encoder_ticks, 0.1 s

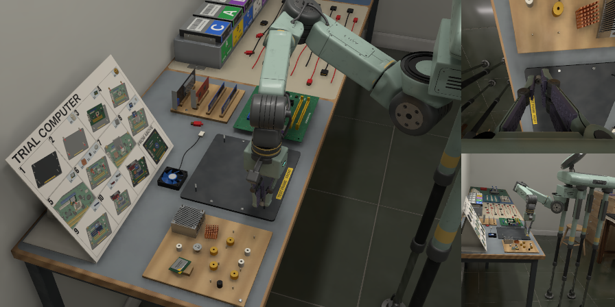R joints 24 108 -85 124 -73 84 15, 524 255 56, 1 0 -100, 100 -8 1, 10. Torso joints 601. Base. Camera 302 1089 936, 26 -71 -65, -94 -33 -1
2317,3279,1084,3458,1223,3005,2215,10,601,0,0,2048

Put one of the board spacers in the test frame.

2350,3276,1088,3478,1224,3007,2202,8,601,0,0,2048
